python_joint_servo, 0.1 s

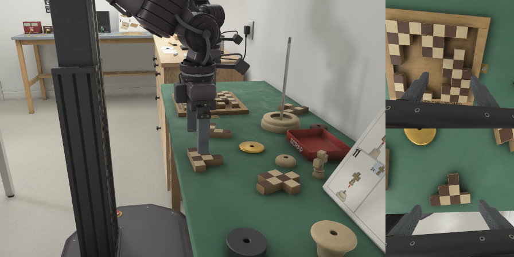R joints -40 0 26 101 -35 -60 7, 172 -349 62, 0 1 -100, 5 -100 -1, 101. L joints -7 13 -47 89 -12 -75 60, 267 12 71, 0 0 -100, -1 -100 0, 73. Torso joints 946. Base. Camera 73 -962 325, 13 92 -37, 99 -14 0
right.servo_j([-0.700, 0.000, 0.462, 1.766, -0.612, -1.039, 0.127])
right.gripper.move(0.101)
left.servo_j([-0.122, 0.221, -0.829, 1.559, -0.215, -1.303, 1.047])
left.gripper.move(0.073)
torso.move(0.946)
base.move(0.000, 0.000, 0.000)

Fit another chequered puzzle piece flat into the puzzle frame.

right.servo_j([-0.695, 0.025, 0.432, 1.716, -0.566, -0.998, 0.105])
left.servo_j([-0.200, 0.271, -0.666, 1.625, -0.299, -1.288, 0.985])
